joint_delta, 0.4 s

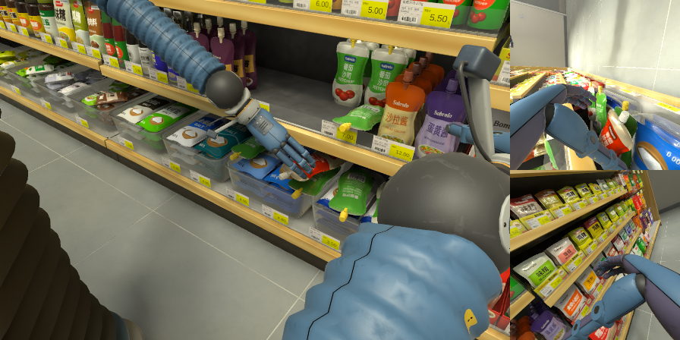R joints 30 25 -36 106 2 -32 111, 798 -17 657, 45 86 -26, 89 -46 0, 116, tips 15 -27 139, 23 111 142, 6 111 142, -11 111 137. L joints 33 63 -64 98 11 -15 -2, 642 438 350, 53 29 -80, -43 90 4, 116, tips 15 27 139, 23 -111 142, 6 -111 142, -11 -112 137. Torso joints 209. Camera 468 -317 866, 10 81 -58, 99 -13 -2

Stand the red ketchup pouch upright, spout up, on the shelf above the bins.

L496493502466502532501500m500500500r500500500
